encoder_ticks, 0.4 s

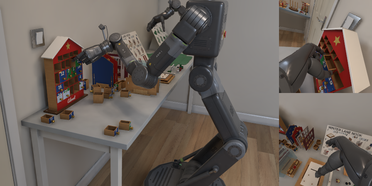R joints 3 61 34 99 90 -89 11, 382 -461 337, 0 50 -86, 100 0 0, 96, tips 15 -12 123, 21 106 124, 4 106 125, -13 107 122, -28 104 102. L joints 34 9 -34 95 -36 -93 132, 601 202 246, 86 1 -52, 1 -100 0, 36, tips 14 -13 125, 14 -81 126, 6 -45 63, -10 -43 56, -22 -42 51. Torso joints 376. Base. Camera -179 1388 587, 32 -88 -35, -94 -35 3
2081,2738,2430,3180,3069,1034,2173,96,15,-12,123,21,106,124,4,106,125,-13,107,122,-28,104,102,2431,2155,1662,3123,1638,991,3552,36,14,-13,125,14,-81,126,6,-45,63,-10,-43,56,-22,-42,51,376,0,0,2048

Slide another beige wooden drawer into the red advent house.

2081,2739,2430,3179,3069,1034,2172,96,15,-12,123,21,106,124,4,106,125,-13,107,122,-28,104,102,2451,2145,1669,3086,1645,1006,3550,22,14,-16,125,15,-78,126,7,-44,62,-10,-44,55,-21,-42,51,376,0,0,2048
